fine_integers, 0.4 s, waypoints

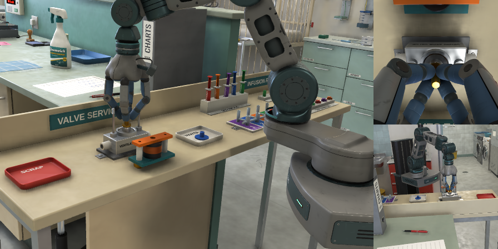R 583 -174 106, 0 0 -100, 100 1 0, 10, tips 0 -14 157, 14 0 158, 0 15 158, -15 0 158. Base. Camera 437 852 439, -1 -94 -33, -100 -1 6
58276,-17421,10559,-22128,-22273,52,1032,0,-1420,15743,1359,0,15797,0,1513,15806,-1523,0,15806,0,0,0

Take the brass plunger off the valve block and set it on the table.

60402,-20020,12561,-22137,-22280,38,0,0,-657,15494,514,0,15271,0,296,15234,-312,0,15294,-3,0,-3
